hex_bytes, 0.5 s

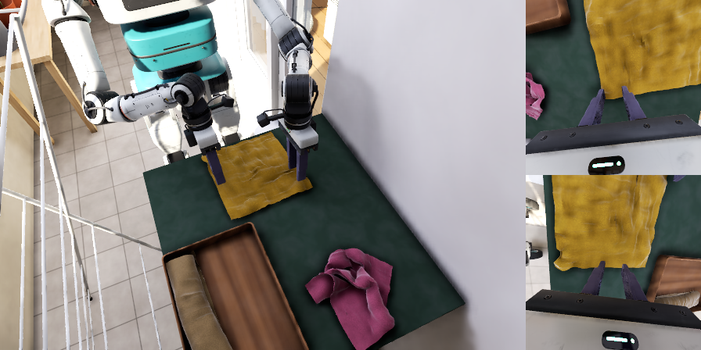R -148 728 516, 14 96 -24, 37 -27 -89, 39. L 72 725 524, 4 99 -15, -39 15 91, 41. Base. Camera 784, -3 82 57, 100 3 0

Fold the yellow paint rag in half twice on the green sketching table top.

801ADB8C59277957D1AB56FE83E7FC7EC7D07F1AEA800800800
